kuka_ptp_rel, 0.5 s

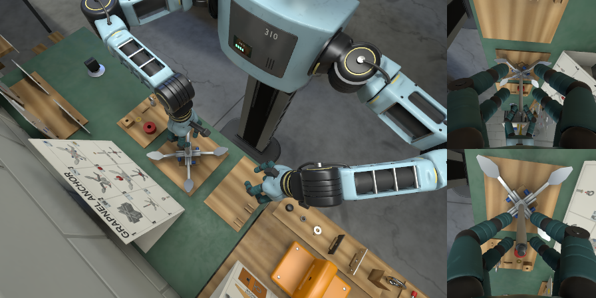R joints 87 28 -89 113 -93 90 -101, 385 -40 207, 1 0 -100, 100 10 1, 21, tips 19 -19 131, 19 18 131, -19 19 131, -19 -19 131. L joints 62 85 -62 129 -73 71 44, 369 218 238, 3 -46 -89, 100 7 0, 30, tips 18 23 131, 19 -23 131, -19 -24 131, -19 23 131. Torso joints 761. Base. Camera 561 230 843, -31 -22 -92, -63 77 3

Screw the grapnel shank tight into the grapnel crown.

R: PTP_REL {A1 0.17, A2 2.36, A3 -0.21, A4 3.63, A5 0.24, A6 -0.15, A7 -47.57}
R: GRIP(21.1)
